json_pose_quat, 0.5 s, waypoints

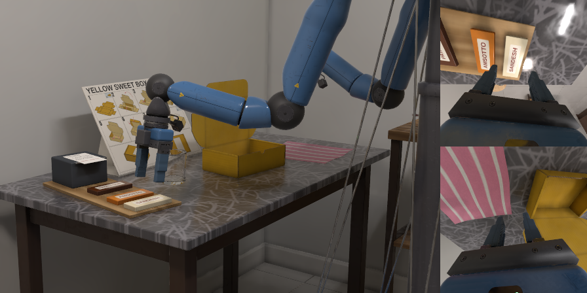R 539 -168 916, 26 18 -95, -31 94 10, 40. L 409 535 840, -1 18 -98, -100 2 1, 68. Base. Camera -893 1571 1271, 70 -69 -21, -70 -71 1
{"right": {"position": [0.539, -0.168, 0.916], "rotation": [0.144, -0.150, 0.976, 0.071], "gripper": 0.040}, "left": {"position": [0.409, 0.535, 0.840], "rotation": [0.061, -0.695, 0.713, 0.069], "gripper": 0.068}, "base": [0.000, 0.000, 0.000]}

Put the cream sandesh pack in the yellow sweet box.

{"right": {"position": [0.539, -0.168, 0.885]}, "left": {"position": [0.409, 0.537, 0.804], "rotation": [0.062, -0.702, 0.707, 0.065]}}
